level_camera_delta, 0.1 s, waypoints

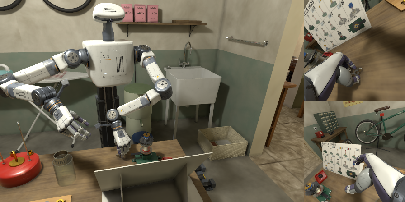R -265 419 656, 68 70 22, 31 0 -95, 80, tips 15 -1 124, 24 94 125, 6 94 125, -10 40 66, -21 39 59. L -164 692 831, 0 100 0, -55 0 84, 12, tips 15 -28 125, 15 -65 126, 6 -44 74, -10 -41 66, -21 -39 60. Base. Camera 1470, 1 40 92, 100 -1 0

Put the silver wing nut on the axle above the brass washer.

R500499501500500500499t500500500i500500500m500500500r500500500l500500500 L502505501500500500493t500495500i501505500m500500500r500500500l500500500 B500500500
